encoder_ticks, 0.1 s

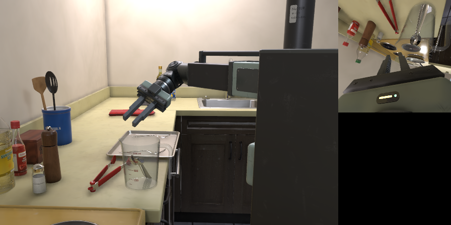R joints -84 166 58 -98 52, -99 667 201, -84 -6 -53, 35 -82 -46, 26. Torso joints 748. Camera -654 -128 410, 66 73 -19, 74 -67 0
1088,166,2702,929,2637,26,748

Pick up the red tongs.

1087,183,2707,953,2427,26,748
